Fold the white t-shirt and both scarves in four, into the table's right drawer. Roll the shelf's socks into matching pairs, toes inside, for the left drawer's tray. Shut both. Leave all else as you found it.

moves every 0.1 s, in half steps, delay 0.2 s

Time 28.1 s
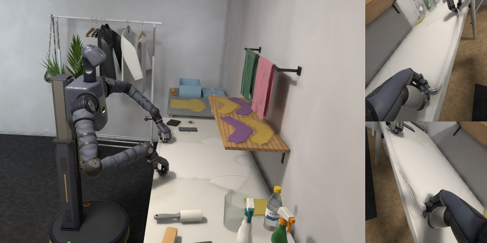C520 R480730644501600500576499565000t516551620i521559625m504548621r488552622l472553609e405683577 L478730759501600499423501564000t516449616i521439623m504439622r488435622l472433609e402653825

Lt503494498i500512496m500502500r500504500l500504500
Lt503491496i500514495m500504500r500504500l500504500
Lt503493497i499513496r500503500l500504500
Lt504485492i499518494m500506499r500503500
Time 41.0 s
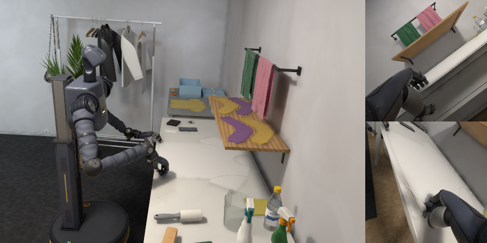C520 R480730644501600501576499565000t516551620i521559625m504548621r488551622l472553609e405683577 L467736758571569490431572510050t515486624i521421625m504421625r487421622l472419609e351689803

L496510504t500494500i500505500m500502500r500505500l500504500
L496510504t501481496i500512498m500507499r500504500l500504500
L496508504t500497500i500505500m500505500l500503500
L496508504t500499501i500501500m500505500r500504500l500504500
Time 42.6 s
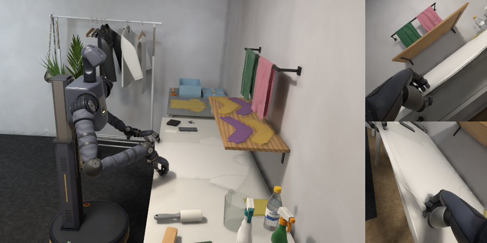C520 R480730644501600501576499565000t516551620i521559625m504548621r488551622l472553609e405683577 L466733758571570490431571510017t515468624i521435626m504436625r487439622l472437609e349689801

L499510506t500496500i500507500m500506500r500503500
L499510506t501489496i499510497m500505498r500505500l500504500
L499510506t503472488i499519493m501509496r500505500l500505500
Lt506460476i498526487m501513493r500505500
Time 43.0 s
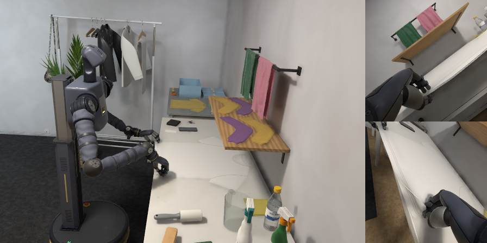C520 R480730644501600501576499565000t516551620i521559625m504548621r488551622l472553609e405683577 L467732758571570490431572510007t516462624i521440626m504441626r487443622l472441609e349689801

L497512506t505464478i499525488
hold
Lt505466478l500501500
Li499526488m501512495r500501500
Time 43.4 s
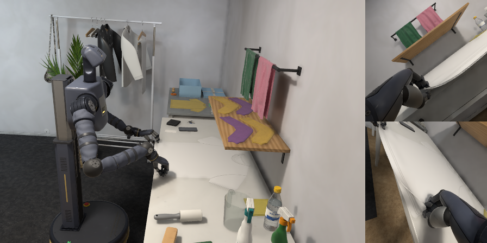C520 R480730644501600501576499565000t516551620i521559625m504548621r488551622l472553609e405683577 L467732758571570490431571510000t516455621i520441626m504444624r487448622l472445609e348689800

Lt506466477i500527487l500502500
hold
Lm500513494r500501500
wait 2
Lt505465477i499528487
R494500503 L495504508
R483482504 L493484507
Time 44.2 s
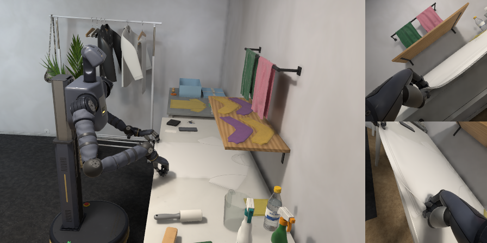C520 R480730644501600501576499565000t516551620i521559625m504548621r488551622l472553609e405683577 L467732758571570490431571510000t516454621i520441626m504444624r487449622l472447609e348689800

R476466504498500496500 L489466507500502502500r500501500l500501500e462512460
R467460505499504488500 L489456505500506504500e475498484
R461466504502506482500 L485462505501508506500e510464543
R459470506502506478500 L483470504501510510500e544426603
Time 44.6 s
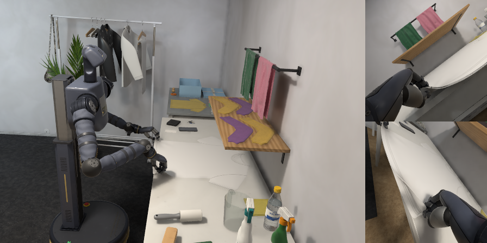C520 R476724644505600500577497564000t516552619i521560626m504548621r488551622l472553609e402681574 L466724758569572488429570512000t516454621i521441626m504445624r487450622l472448609e342690796

R457474508500506478500 L483476506503510514500t505465477
R453476507500506478500 L481476506503510514500
R449480507502506476500 L477476506503512512500
R445484507503506474500 L476478504503512512500
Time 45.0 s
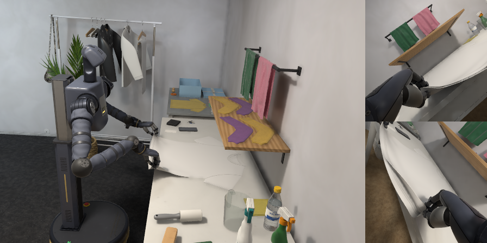C520 R467717644521598500579483560000t516552619i521560626m504548621r488551622l472553609e391679570 L462717758561578486424562518000t516454621i521441626m504445624r487450622l472448609e349674814

R457490508500504480500 L482484504501508508500
R481496508 L491494505500504504500
R499502506500502498500
hold
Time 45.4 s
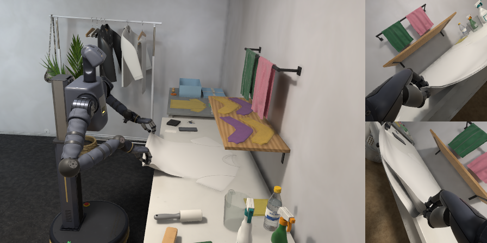C520 R458713645535594500577472557000t516552619i521560626m504548621r488551622l472553609e380679569 L458713758554583483421556524000t516453621i521441626m504445624r487450622l472448609e353662822

hold
hold
L497502506
hold
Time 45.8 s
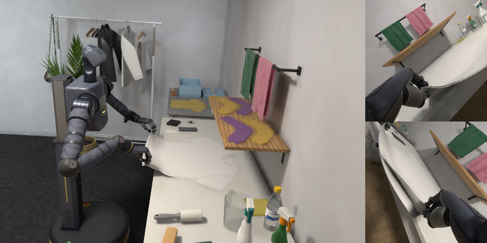C520 R459714645535594500577471557000t516552619i521560626m504548621r488551622l472553609e379679569 L458713758554583483421556524000t516453621i521441626m504445624r487450622l472448609e354662822

hold
hold
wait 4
B496500500
B485500500
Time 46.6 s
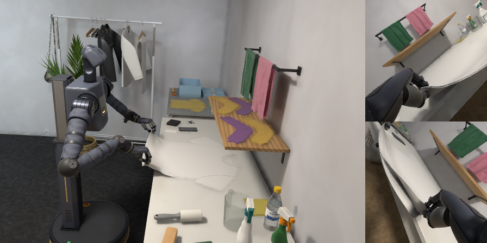C520 R459714645535594500577471557000t516552619i521560626m504548621r488551622l472553609e380679569 L458714758554583483421556524000t516453621i521441626m504445624r487450622l472448609e353662822

R500502504 B471500500
B458500501
B448500502
B442500502
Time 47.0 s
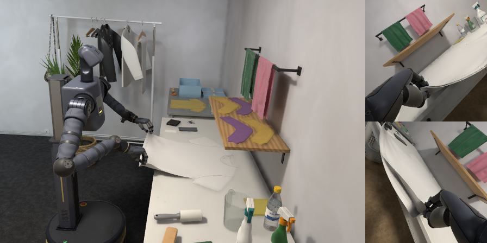C520 R448714644534594500577472557000t516552619i521560626m504548621r488551622l472553609e368679568 L448714757553583483421556524000t516453621i521441626m504445624r487450622l472448609e343662822

B439500501
B440500501
B446500500
B455500500
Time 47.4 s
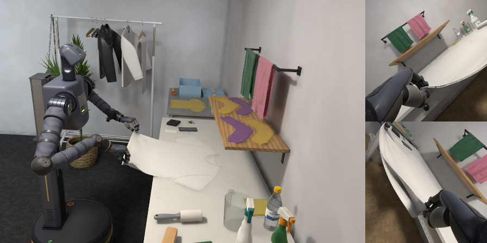C520 R422714645535594500577471557000t516552619i521560626m504548621r488551622l472553609e343679569 L422714758554583483421556524000t516453621i521441626m504445624r487450622l472448609e317662822

B466500500
B480500500
hold
hold
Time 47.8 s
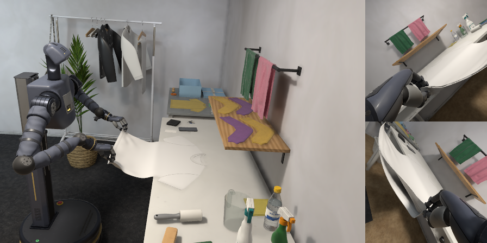C520 R406713645535594500577471557000t516552619i521560626m504548621r488551622l472553609e328679569 L406713758554583484421557524000t516453621i521441626m504445624r487450622l472448609e301662822

hold
hold
hold
hold
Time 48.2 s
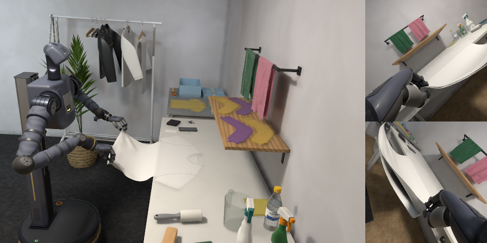C520 R407714645534594500577472557000t516552619i521560626m504548621r488551622l472553609e328679569 L407714758554583483421556524000t516453621i521441626m504445624r487450622l472448609e301662822

hold
hold
hold
hold
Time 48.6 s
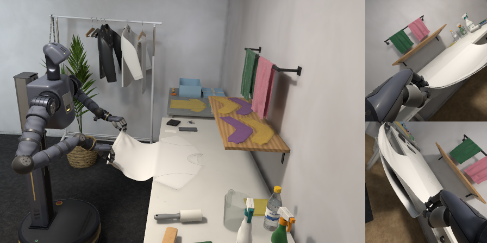C520 R407714645535594500577472557000t516552619i521560626m504548621r488551622l472553609e328679569 L407714758554583483421556524000t516453621i521441626m504445624r487450622l472448609e302662822

R501502506
hold
hold
hold
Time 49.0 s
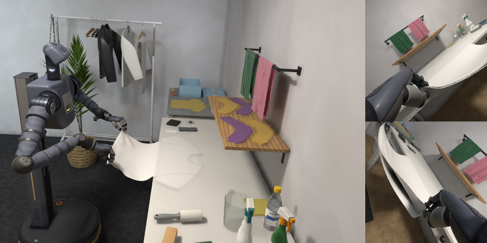C520 R407714645535594500577471557000t516552619i521560626m504548621r488551622l472553609e328679569 L407714758554583483421556524000t516453621i521441626m504445624r487450622l472448609e302662822

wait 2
R520480504 L516480506
R538458506 L533456507
R548450505 L539448508
R548452507 L537448510
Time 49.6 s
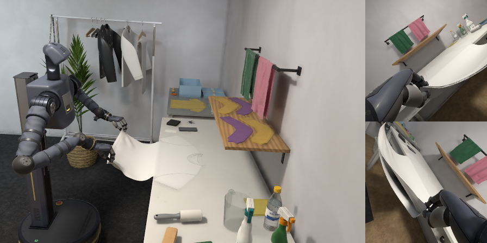C520 R409710645535594500577471557000t516552619i521560626m504548621r488551622l472553609e332678569 L409710758554582483421557524000t516453621i521441626m504445624r487450622l472448609e307658825

R544450506 L535446511e572454523
R542448506 L533444511e565460516
R544448504502502498500 L533444511500500500500e561464512
R544450504502504498500 L535444513e557462512
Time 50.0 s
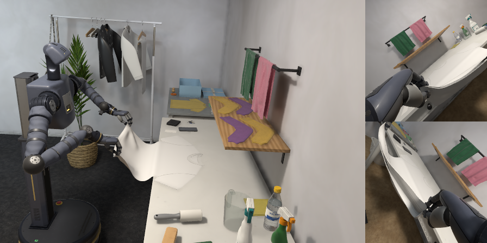C520 R419699645535594500577472557000t516552619i521560626m504548621r488551622l472553609e344677570 L418699758554583483421556524000t516453621i521441626m504445624r487450622l472448609e318649829

R544450506502506498500 L546422523513502493500e571426513
R542450506502508496500 L540428518502498498500e562448508
R544450504502508496500 L523460516495496508500e532500499
R542450506502508496500 L521466510493500507500
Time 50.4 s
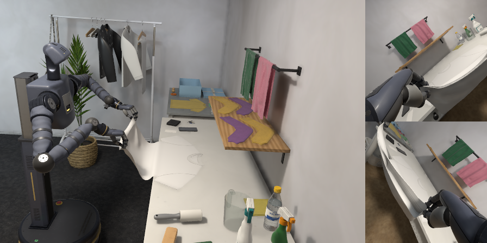C520 R428687645536593500578469554000t516552619i521560626m504548621r488551622l472553609e354676573 L429685758555582487422556527000t516453621i521441626m504445624r487450622l472448609e330637831

R541448508502508496500 L529456509498502504500
R537454508502506496500 L533454509
R526472505 L520474506
L505496507
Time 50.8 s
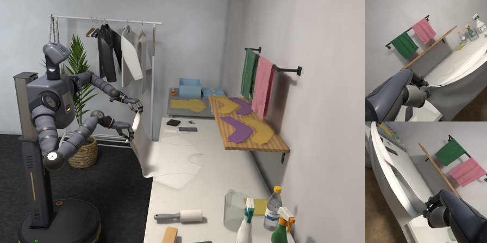C520 R437675645539592500580466549000t516552619i521560626m504548621r488551622l472553609e364674577 L436676758550585485419553525000t516453621i521441626m504445624r487450622l472448609e333641831

L497504508
hold
hold
hold
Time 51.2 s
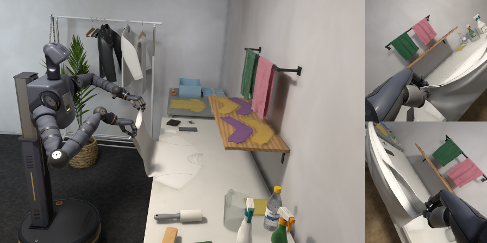C520 R439673645539592500580465548000t516552619i521560626m504548621r488551622l472553609e365674577 L438673758550585485419553525000t516453621i521441626m504445624r487450622l472448609e334642831

R504504504
R503504506
R501504506
hold
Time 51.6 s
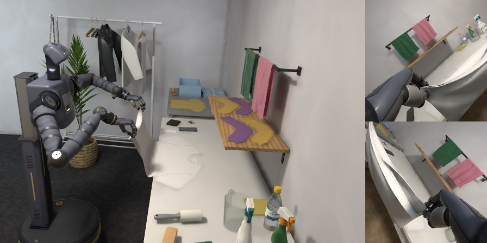C520 R439673645540592500580465548000t516552619i521560626m504548621r488551622l472553609e365674577 L438673758550585485419553525000t516453621i521441626m504445624r487450622l472448609e334642831

hold
hold
hold
B505500500
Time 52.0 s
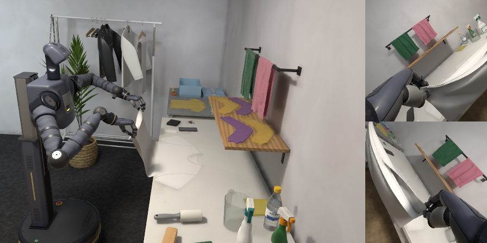C520 R439673645540592500580465548000t516552619i521560626m504548621r488551622l472553609e365674577 L438673758550585485419553525000t516453621i521441626m504445624r487450622l472448609e334642831

B515500500
B529500500
L505510511500500502500 B542500500
B552500499
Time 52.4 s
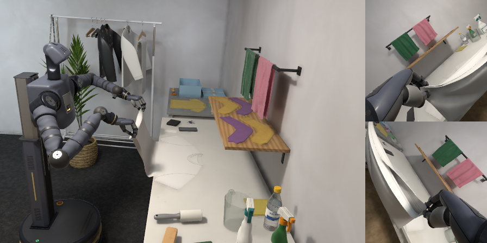C520 R442672645540592500580465548000t516552619i521560626m504548621r488551622l472553609e371674577 L441672758551585485419553525000t516453621i521441626m504445624r487450622l472448609e340643831

B559500499
B562500500
B561500500
B557500500
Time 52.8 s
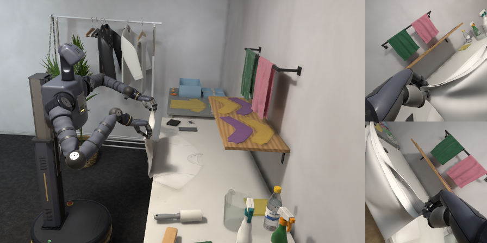C520 R466673645540592500580465548000t516552619i521560626m504548621r488551622l472553609e396674577 L465673758550585484419552525000t516453621i521441626m504445624r487450622l472448609e364642831

B550500500
B540500500
B528500500
B514500500
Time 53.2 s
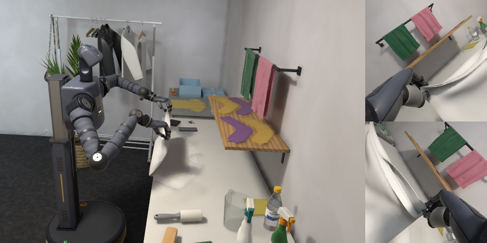C520 R490673645539592500580466548000t516552619i521560626m504548621r488551622l472553609e417674577 L489673758549586485418552525000t516453621i521441626m504445624r487450622l472448609e386642831

hold
hold
hold
hold
